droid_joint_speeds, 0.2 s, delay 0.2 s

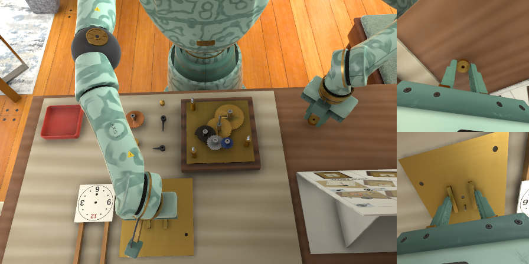R joints 104 1 -111 27 -101 95 -5, 699 -131 26, -1 -1 -100, 1 -100 1, 48. L joints 80 62 -70 120 -140 113 156, 462 280 38, 1 0 -100, 68 73 1, 26. Torso joints 188. Base. Camera 818 -17 706, -44 -2 -90, 2 100 -3

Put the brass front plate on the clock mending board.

[0.02, 0.03, 0.00, 0.06, 0.00, -0.01, 0.03, 0.44, 0.00, 0.00, 0.00, 0.01, 0.00, 0.00, 0.00, 1.00, 0.000, 0.000, 0.000, 0.00]
